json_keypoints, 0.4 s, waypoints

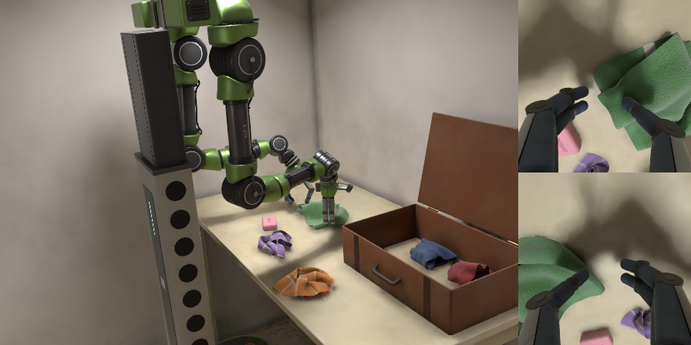R 434 -89 61, 0 0 -100, -62 -79 0, 44, tips 0 -31 145, 12 30 146, -12 30 147. L 428 130 61, 1 1 -100, 71 -70 0, 46, tips 0 33 145, 12 -31 146, -12 -31 146. Base. Camera -469 -1557 815, 38 87 -31, 90 -43 -9
{"right": {"points": [434.4, -88.3, 180.9, 454.2, -63.3, 60.8, 414.6, -114.0, 60.9], "thumb": [0.0, -31.1, 145.4], "index": [11.5, 30.4, 146.4], "middle": [-11.5, 30.3, 146.5]}, "left": {"points": [426.9, 129.7, 181.0, 451.3, 106.9, 61.1, 404.1, 153.8, 61.0], "thumb": [0.0, 32.9, 145.3], "index": [11.5, -30.6, 146.4], "middle": [-11.5, -30.8, 146.3]}, "base": [0.0, 0.0, 0.000]}

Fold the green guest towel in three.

{"right": {"points": [444.2, -88.1, 220.9, 464.1, -63.1, 100.9, 424.3, -113.8, 101.0], "thumb": [0.0, -31.4, 145.4], "index": [11.5, 30.5, 146.4], "middle": [-11.5, 30.5, 146.5]}, "left": {"points": [436.6, 129.9, 220.8, 460.5, 107.5, 100.8, 414.1, 153.6, 100.8], "thumb": [0.0, 32.4, 145.2], "index": [11.5, -30.8, 146.4], "middle": [-11.5, -31.1, 146.3]}}
